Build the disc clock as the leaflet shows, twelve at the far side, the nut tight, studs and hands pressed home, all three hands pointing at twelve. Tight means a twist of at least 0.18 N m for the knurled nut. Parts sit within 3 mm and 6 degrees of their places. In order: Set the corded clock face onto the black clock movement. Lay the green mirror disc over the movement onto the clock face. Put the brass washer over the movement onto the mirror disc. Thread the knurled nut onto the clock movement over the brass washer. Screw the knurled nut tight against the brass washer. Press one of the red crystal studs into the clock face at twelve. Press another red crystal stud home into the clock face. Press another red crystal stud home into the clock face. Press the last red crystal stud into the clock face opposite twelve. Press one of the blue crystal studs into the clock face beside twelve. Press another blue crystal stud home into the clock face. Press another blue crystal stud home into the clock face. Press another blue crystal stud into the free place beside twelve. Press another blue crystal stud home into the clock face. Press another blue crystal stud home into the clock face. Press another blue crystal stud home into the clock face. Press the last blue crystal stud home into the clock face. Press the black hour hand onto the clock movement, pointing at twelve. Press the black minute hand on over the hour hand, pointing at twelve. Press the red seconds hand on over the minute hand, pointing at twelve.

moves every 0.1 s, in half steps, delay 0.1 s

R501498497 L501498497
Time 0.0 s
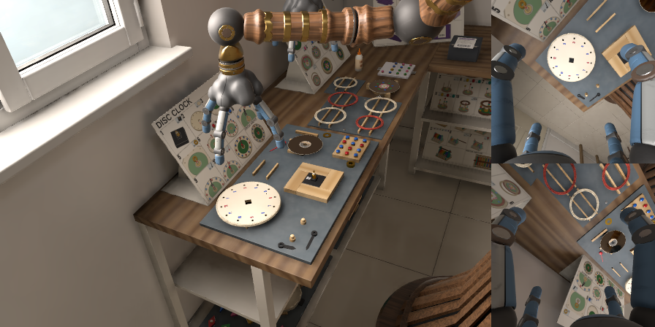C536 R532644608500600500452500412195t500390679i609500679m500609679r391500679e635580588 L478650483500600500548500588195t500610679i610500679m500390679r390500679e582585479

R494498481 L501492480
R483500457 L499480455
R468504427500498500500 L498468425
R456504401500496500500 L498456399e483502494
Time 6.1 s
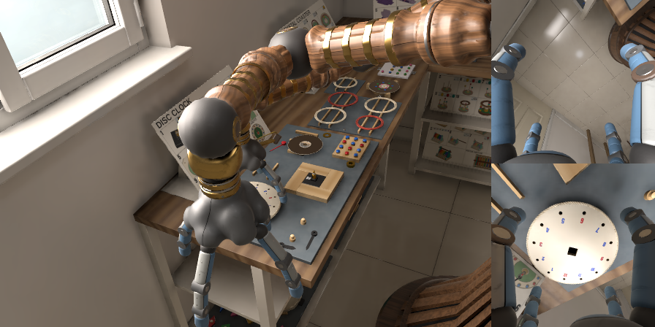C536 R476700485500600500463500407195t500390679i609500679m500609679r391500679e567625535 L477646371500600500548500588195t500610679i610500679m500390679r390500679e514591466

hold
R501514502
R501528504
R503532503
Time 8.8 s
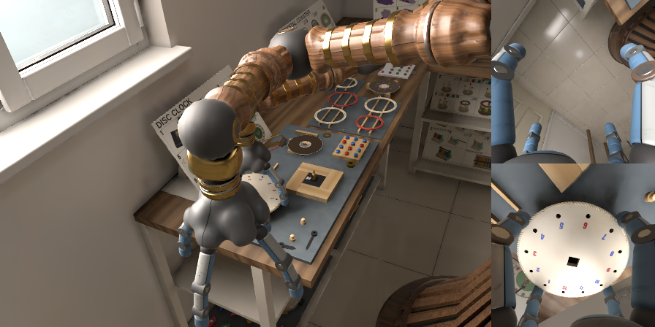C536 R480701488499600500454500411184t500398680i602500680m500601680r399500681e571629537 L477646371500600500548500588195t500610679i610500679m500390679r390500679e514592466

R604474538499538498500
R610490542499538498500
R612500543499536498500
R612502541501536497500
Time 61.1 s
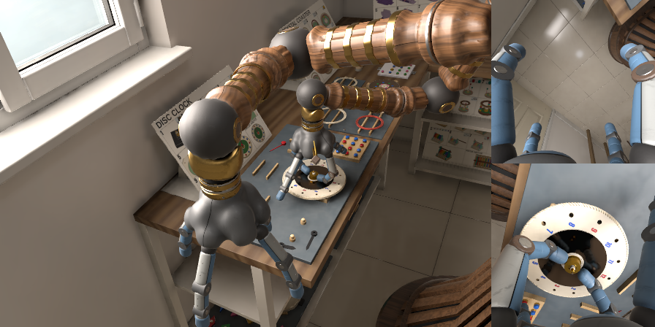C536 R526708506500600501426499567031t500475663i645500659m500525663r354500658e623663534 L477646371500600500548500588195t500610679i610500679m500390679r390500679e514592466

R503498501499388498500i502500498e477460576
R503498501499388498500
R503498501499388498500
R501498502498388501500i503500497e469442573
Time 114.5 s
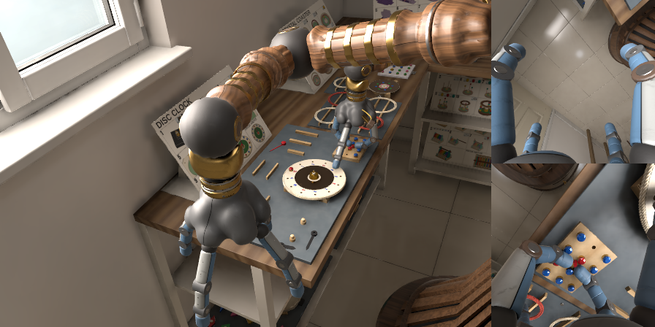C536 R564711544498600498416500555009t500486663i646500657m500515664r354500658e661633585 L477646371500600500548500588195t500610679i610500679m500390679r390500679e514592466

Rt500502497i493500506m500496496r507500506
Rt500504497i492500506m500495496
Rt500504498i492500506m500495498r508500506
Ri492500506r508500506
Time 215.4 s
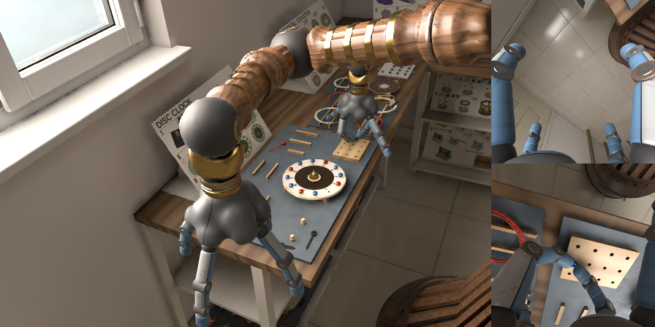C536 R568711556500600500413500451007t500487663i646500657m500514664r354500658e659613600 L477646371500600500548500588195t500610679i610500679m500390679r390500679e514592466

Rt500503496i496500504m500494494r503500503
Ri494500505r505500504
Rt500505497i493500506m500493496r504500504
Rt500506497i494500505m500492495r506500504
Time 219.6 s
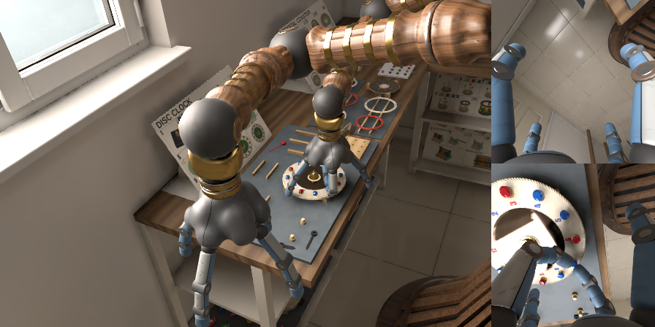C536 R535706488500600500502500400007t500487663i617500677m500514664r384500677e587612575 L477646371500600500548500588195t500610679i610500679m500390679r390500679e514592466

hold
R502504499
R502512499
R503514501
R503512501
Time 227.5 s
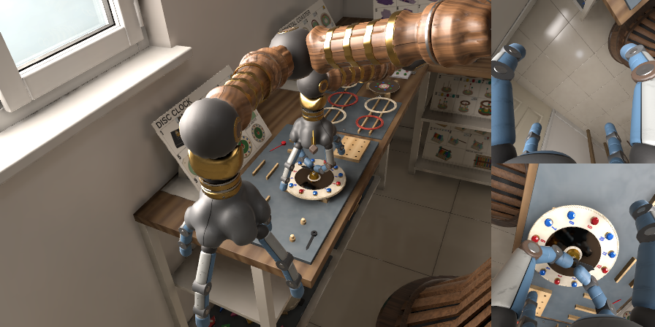C536 R526700505499600499440500580009t500486663i622500674m500515662r378500674e611643565 L477646371500600500548500588195t500610679i610500679m500390679r390500679e514592466

hold
hold
hold
R502512499502496499500
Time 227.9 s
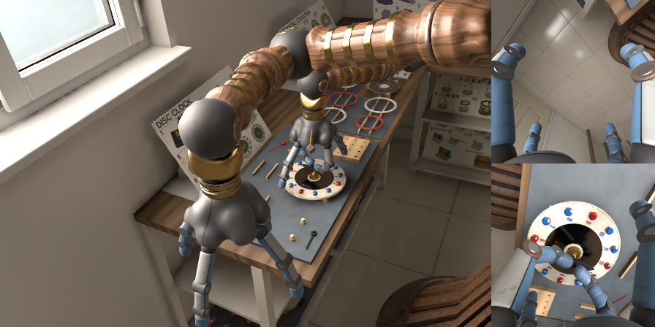C536 R526700506499600500444500583009t500486663i622500674m500515662r378500674e613644564 L477646371500600500548500588195t500610679i610500679m500390679r390500679e514592466

R502522499
R502520499500498500500
R502512499
R503506501
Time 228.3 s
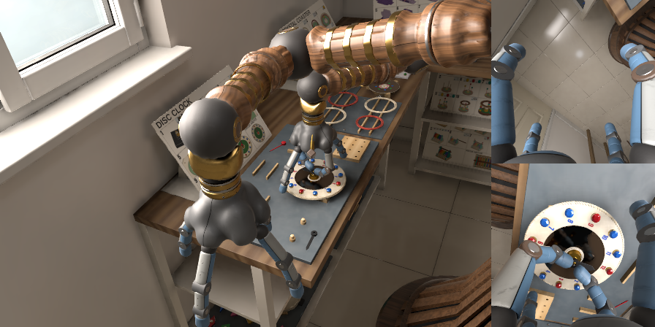C536 R526704506500600500442500582009t500486663i622500674m500515662r378500674e613644564 L477646371500600500548500588195t500610679i610500679m500390679r390500679e514592466

hold
hold
hold
R502504499
R502508499
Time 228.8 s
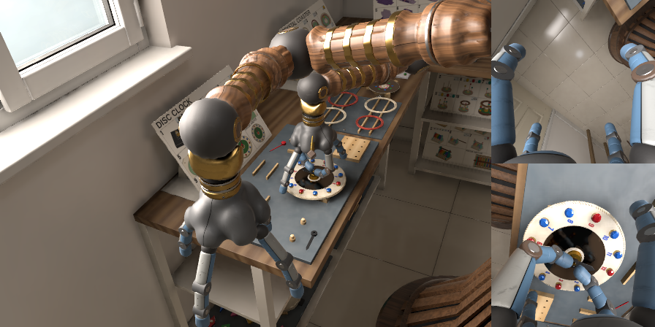C536 R527705506500600500442500582009t500486663i622500674m500515662r378500674e613645564 L477646371500600500548500588195t500610679i610500679m500390679r390500679e514592466

R502510499
R502512499
hold
hold
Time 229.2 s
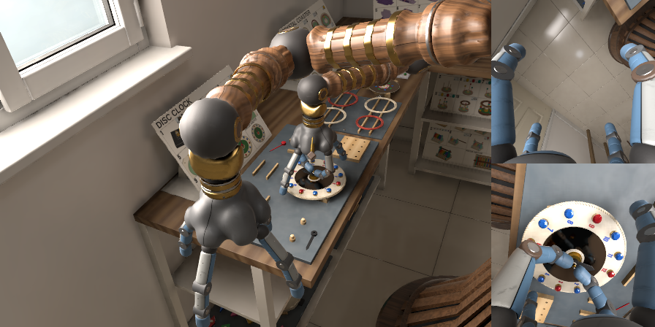C536 R527706506500600500442500582010t500486662i622500674m500515662r378500674e613645563 L477646371500600500548500588195t500610679i610500679m500390679r390500679e514592466

R503504501t500502500m500496499
R503498501t500501500m500499500
R502498499t500499500m500501500
R502494499
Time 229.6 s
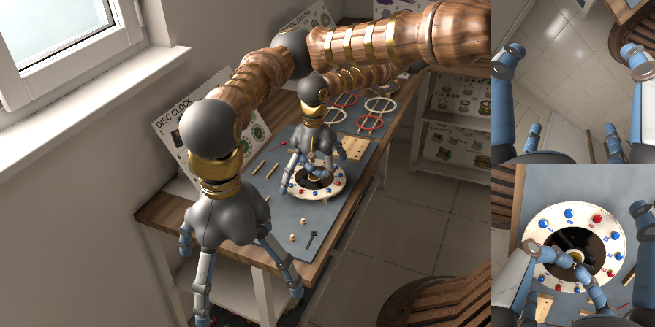C536 R526706506500600500442500582009t500486662i622500674m500515662r378500674e613645563 L477646371500600500548500588195t500610679i610500679m500390679r390500679e514592466

R502482499t500498500m500503500
R503474497500496500500t500494500i509500495m500506500r491500495e489486509
R500478478500480500500t500494501i516500490m500505501r485500491e476480510
R496486458500460500500t500495501i518500488r482500488e460476503
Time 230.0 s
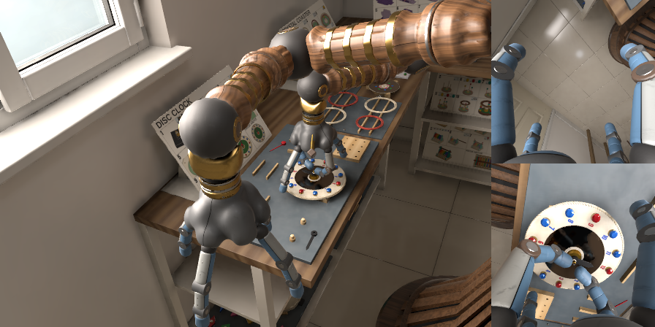C536 R527703506500600500441500581015t500483662i623500673m500518662r376500673e612644564 L477646371500600500548500588195t500610679i610500679m500390679r390500679e514592466

R492492432500438500500i514500490r486500490e441470498
R488496416500424500500r491500492e427464491
R488500406500418500500i506500496r495500495e419462481
R488498406500418500500r498500498e419460475
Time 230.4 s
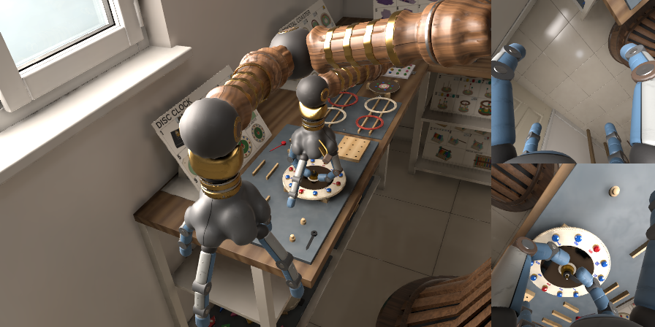C536 R525701493500600500413500549023t500479663i642500661m500521662r356500660e601638563 L477646371500600500548500588195t500610679i610500679m500390679r390500679e514592466

R488498406498418501500i502500498r497500497e420460468
R489498408498418501500r497500497e423460460
R490498407498416501500r495500496e425460453
R489502409498418501500r495500496e430464449
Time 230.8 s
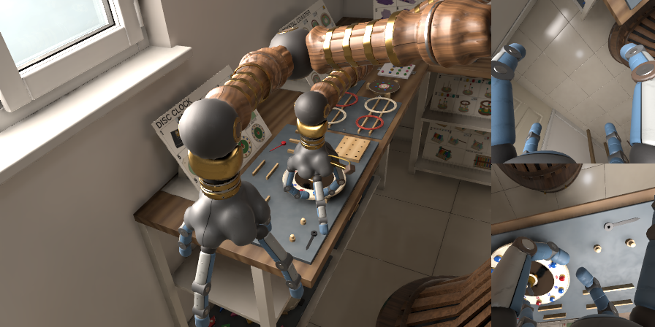C536 R522701472500600501401500487023t500479663i645500658m500521662r359500662e583629556 L477646371500600500548500588195t500610679i610500679m500390679r390500679e514592466

R490516422498430501500e443474450
R493532440498446501500r497500497
R498540468498470501500r498500498
R503538490498490501500
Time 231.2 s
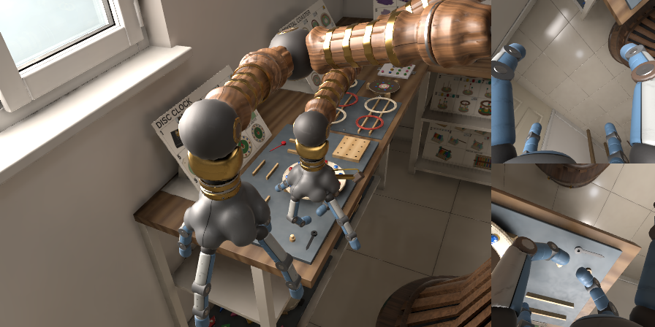C536 R519706453500600501423501436023t500479663i646500657m500521662r355500659e570623543 L477646370500600500548500588195t500610679i610500679m500390679r390500679e514592466

R503522501
R503506501
R503500501
hold
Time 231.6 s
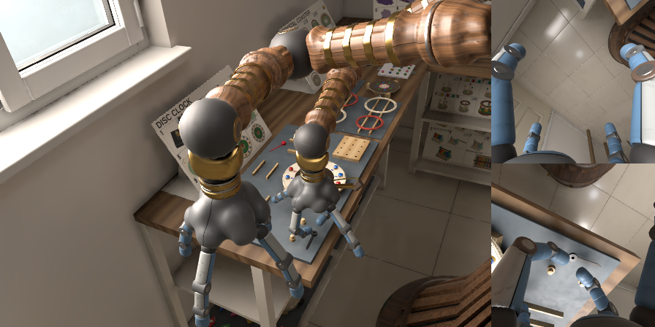C536 R520710453500600500424500435023t500479663i646500657m500521662r354500658e570625542 L477646371500600500548500588195t500610679i610500679m500390679r390500679e514592466

R503500501
R503512501
R501524502500498500500
R503522501
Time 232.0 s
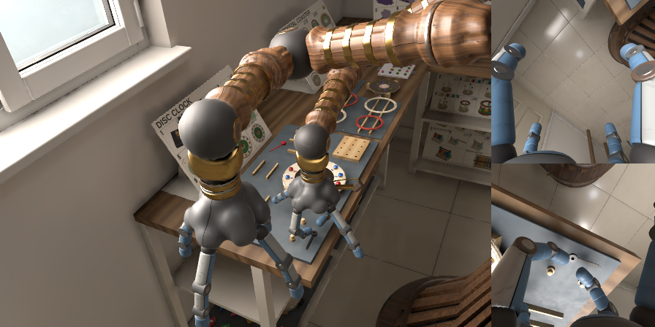C536 R519711453500600500424500435023t500479663i646500657m500521662r354500658e571625542 L477646370500600500548500588195t500610679i610500679m500390679r390500679e514592466

R503514501
R503506501
hold
Rt500503500m500498501
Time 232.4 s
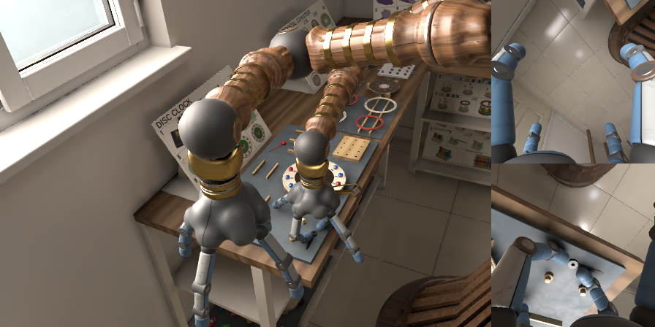C536 R519715453500600500425500434023t500479663i646500657m500521662r354500658e571627541 L477646371500600500548500588195t500610679i610500679m500390679r390500679e514592466

Rt500505500m500496500
Rt500505500m500495500
Rt500505500m500495500
Rt500505500m500495500
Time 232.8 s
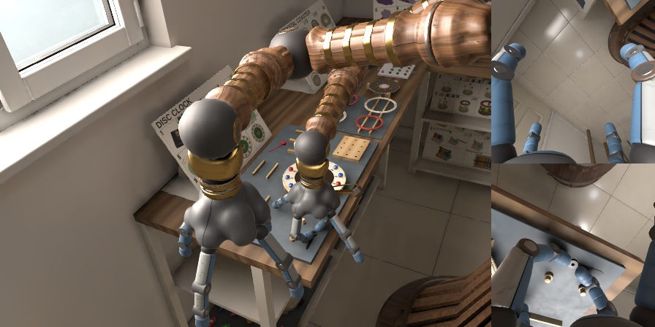C536 R519715453500600500425500434015t500483663i646500657m500518663r354500658e571627541 L477646371500600500548500588195t500610679i610500679m500390679r390500679e514592466

Rt500501500m500499500
Rt500502498i498500502m500498498r503500502
Rt500502497i494500505m500496496r507500506
Ri492500506r508500506
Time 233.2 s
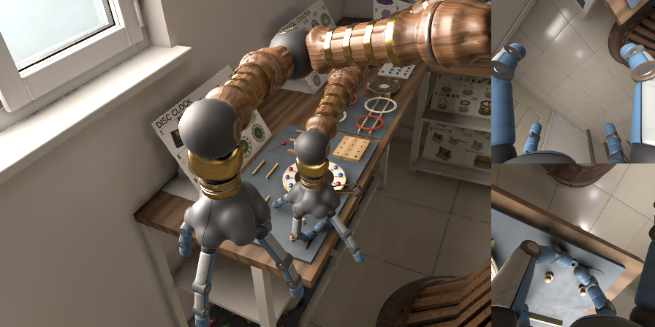C536 R519715453500600500425500434009t500486662i645500658m500515662r356500659e571627541 L477646371500600500548500588195t500610679i610500679m500390679r390500679e514592466

Rt500503499i492500506m500495498r508500506
Ri492500506m500496498r508500506
Ri493500505r508500505
Rt500503498i492500505r508500505
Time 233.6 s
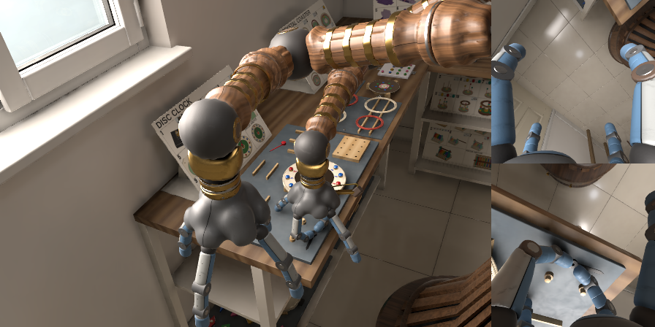C536 R519715453500600500425500434009t500486663i636500665m500515662r364500665e571627541 L477646371500600500548500588195t500610679i610500679m500390679r390500679e514592466

R503498501i492500505m500495497r508500505
R503486501
R503472501500502500500i495500503r507500505e494486507
R504456509500514500500i494500503r507500504e497486514
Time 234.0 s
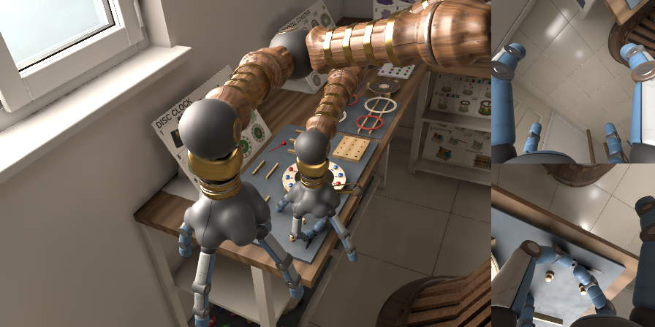C536 R519713453500600500425500434009t500486663i626500671m500515663r372500670e571625542 L477646371500600500548500588195t500610679i610500679m500390679r390500679e514592466

R506446519499530498500i495500503r506500503e507492523
R509440537499552498500e522504534
R510438556500570500500e536512542
R514456576500580500500e554524547
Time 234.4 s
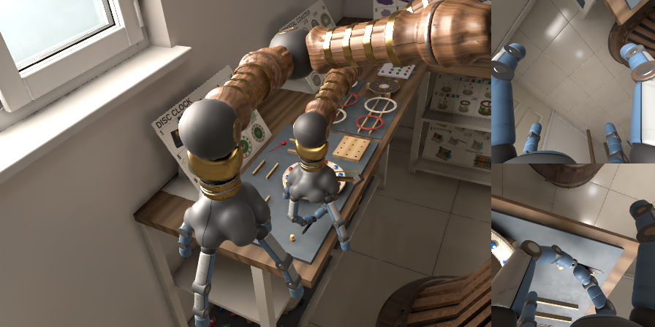C536 R520703458500600500412500453009t500486663i622500674m500515663r378500674e573625547 L477646370500600500548500588195t500610679i610500679m500390679r390500679e514592466

R515478591500582500500e567532548
R515494597499582498500e574538545
R517498601499582498500e577538540
R517500601502582499500e578536533
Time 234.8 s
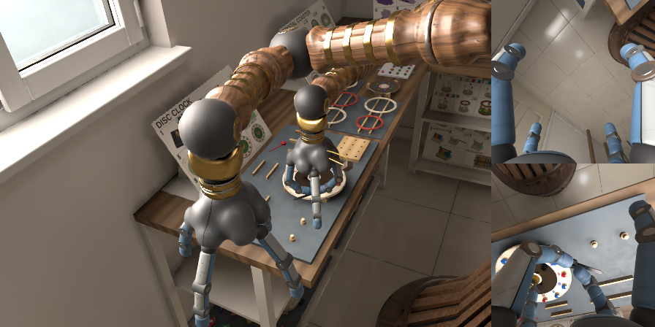C536 R522697476500600499401500513009t500486663i621500674m500515663r379500674e587631558 L477646371500600500548500588195t500610679i610500679m500390679r390500679e514592466

R516500599502580499500e576534523
R517500595502576499500e571532517
R515502585502570499500e560530510
R510512556502546499500
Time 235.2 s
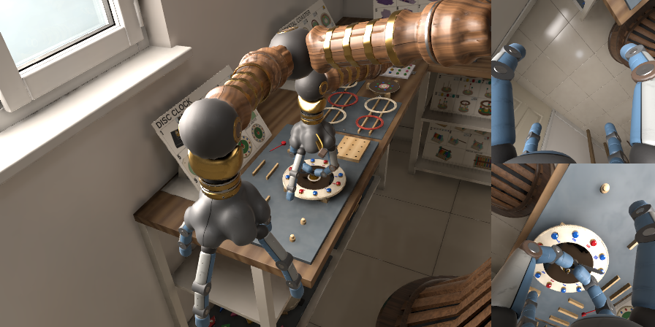C536 R525697498500600499426501568009t500486663i621500674m500515663r379500674e605640564 L477646371500600500548500588195t500610679i610500679m500390679r390500679e514592466

R505520528502522499500
R504514509
hold
hold
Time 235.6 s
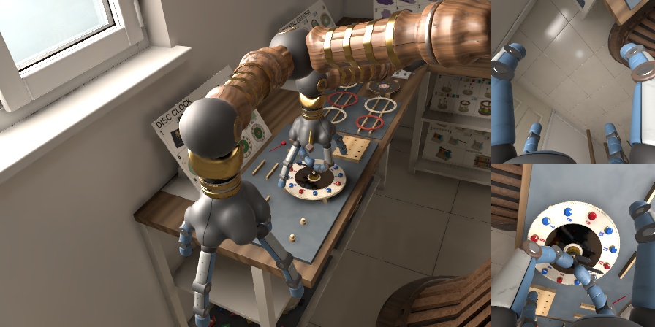C536 R526700506500600499444501583009t500486663i621500674m500515663r379500674e612643565 L477646371500600500548500588195t500610679i610500679m500390679r390500679e514592466

hold
R499508498
R499516498503498501500
R501514497
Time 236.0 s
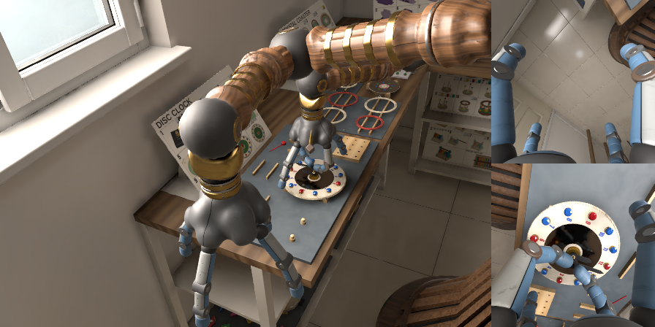C536 R526701506500600500444500583009t500486663i621500674m500515663r379500674e612643564 L477646371500600500548500588195t500610679i610500679m500390679r390500679e514592466

R502508499
R502504499
hold
hold
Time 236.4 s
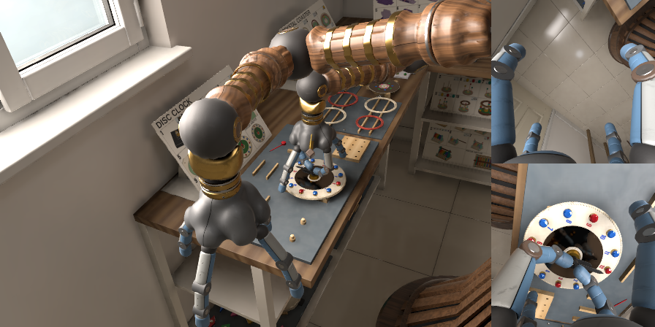C536 R526703506500600501443499582009t500486663i621500674m500515663r379500674e612644564 L477646371500600500548500588195t500610679i610500679m500390679r390500679e514592466

hold
R503504501
R503508501
R502510499
R502514499
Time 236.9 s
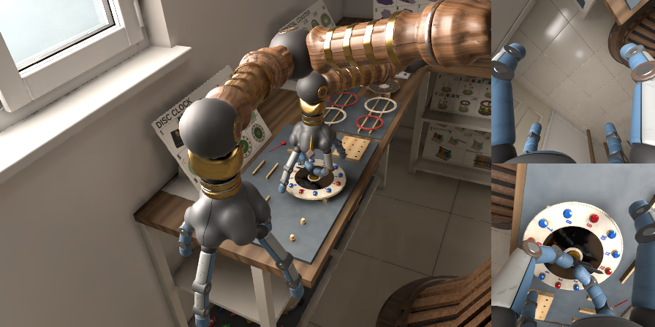C536 R526704506500600501443499582009t500486662i621500674m500515662r379500674e612644564 L477646371500600500548500588195t500610679i610500679m500390679r390500679e514592466

hold
hold
R503504501t500502500m500496498
R503500501t500501500m500499500
R502498499t500499500m500501500
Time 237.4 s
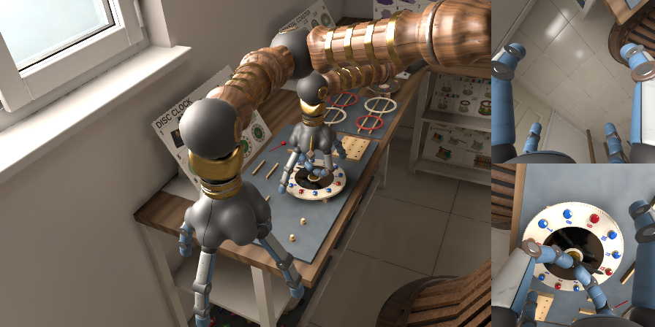C536 R526704506499600500443499582010t500486662i621500674m500515662r379500674e612644563 L477646371500600500548500588195t500610679i610500679m500390679r390500679e514592466

R502494499t500498500
R502484499t500497500m500503500e494490507
R500474504t500494500i509500495m500506500r491500495
R492476529500492500500i515500491m500505501r486500491
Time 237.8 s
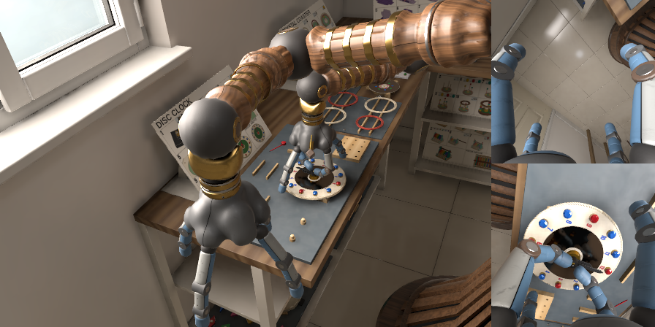C536 R526703506500600501443499582012t500484662i621500674m500516662r379500674e612644564 L477646371500600500548500588195t500610679i610500679m500390679r390500679e514592466

R485484558500484500500t500496501i518500488r484500490
R474492590500476500500i514500490m500502501r487500491
R468498614500470500500i510500492r491500494e500450554
R464498625500468500500i506500495r493500494e498446555
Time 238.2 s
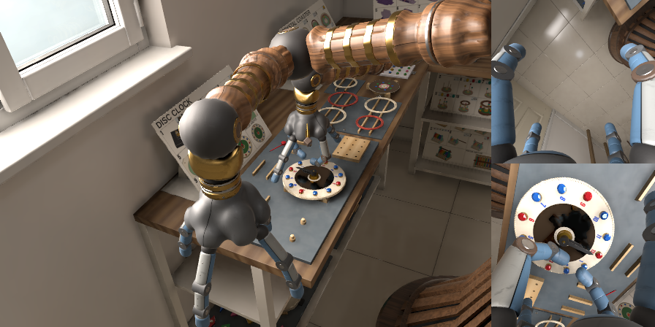C536 R522699518500600501434499575023t500479663i639500663m500521662r362500664e612638570 L477646371500600500548500588195t500610679i610500679m500390679r390500679e514592466

R464498625500468500500i504500497r495500496e496450545
R463498623500470500500e492452538
R463500623500470500500i501500499e489452532
R469516610500472500500e487464520
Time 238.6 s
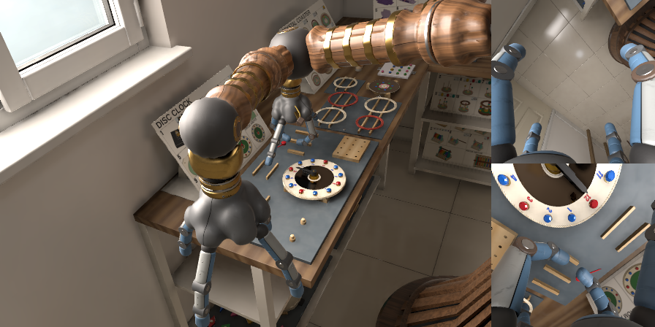C536 R513700545500600500418500557023t500478663i646500658m500521663r354500658e611627581 L477646371500600500548500588195t500610679i610500679m500390679r390500679e514592466

R473534588501476502500e483480507
R486542551501486502500i504500497e488498496
R496540517
R501526497i503500497
